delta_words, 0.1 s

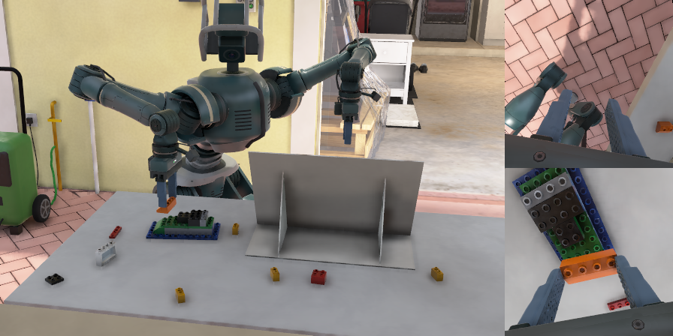R -223 633 1569, 0 100 0, -26 0 -97, 60. L 302 565 1910, -1 100 0, -6 0 -100, 40. Base. Camera 737, 0 33 94, 100 -1 0

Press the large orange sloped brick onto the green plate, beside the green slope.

R right 10 down 7 away 8 ccw 9 close 10 L right 0 B500500500
